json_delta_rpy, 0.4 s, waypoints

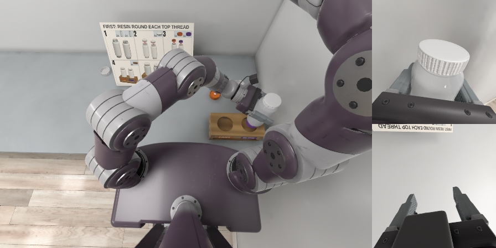R 512 25 549, 71 60 -37, -57 80 21, 78. L 274 -304 229, -43 -89 -16, -90 43 0, 70. Base. Head 2 68. Camera -1 1 769, 37 1 -93, 3 -100 0

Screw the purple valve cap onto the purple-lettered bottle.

{"right": {"position": {"x": -0.4, "y": 1.5, "z": 0.1}, "rotation": {"roll": -0.1, "pitch": 0.0, "yaw": 0.0}}, "left": {"position": {"x": 0.1, "y": -0.3, "z": 0.2}, "grip": 0.65}, "base": {"forward": 0.3, "left": -0.9, "turn_left": 0.0}}
